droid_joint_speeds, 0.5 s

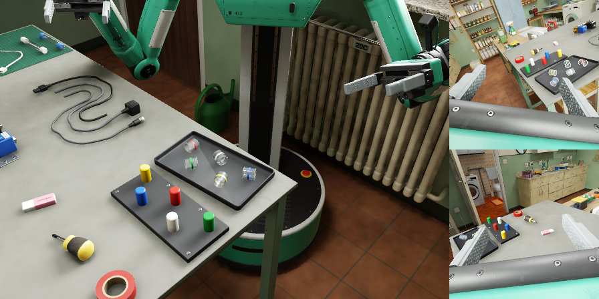R joints -3 21 47 143 -108 70 -20, 442 -405 253, 95 30 -7, 31 -95 9, 110. L joints 16 29 5 117 90 -61 114, 584 222 202, 54 -84 -7, -76 -45 -47, 110. Torso joints 657. Camera 1298 46 614, -77 -11 -63, -14 99 0

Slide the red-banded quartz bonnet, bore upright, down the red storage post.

[0.00, 0.00, 0.00, 0.00, 0.00, 0.00, 0.00, 0.00, 0.00, 0.00, 0.00, 0.01, -0.01, 0.00, -2.07, 0.00, -0.001]
